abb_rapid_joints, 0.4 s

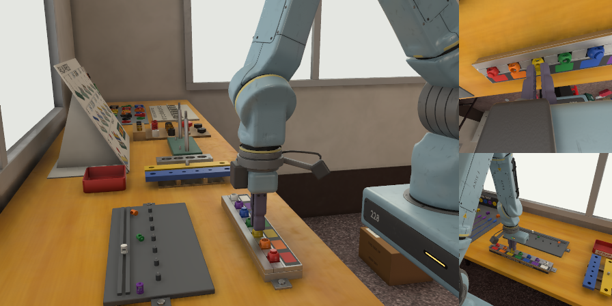R joints -6 31 3 130 -11 21 9, 445 54 45, 2 0 -100, -1 -100 0, 8. Torso joints 451. Base. Camera 626 693 321, -20 -95 -24, -98 21 -1
MoveAbsJ [-6.2,31.0,2.5,129.7,-10.8,21.3,8.5], vmax, fine, tool0;
g_MoveTo 7.8;
Set_torso [450.5];
Set_base [0.0,0.0,0.0];

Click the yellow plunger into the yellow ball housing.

MoveAbsJ [-6.2,31.0,2.6,129.7,-10.8,21.3,8.5], vmax, fine, tool0;
g_MoveTo 0.0;
Set_base [0.0,-0.1,0.0];
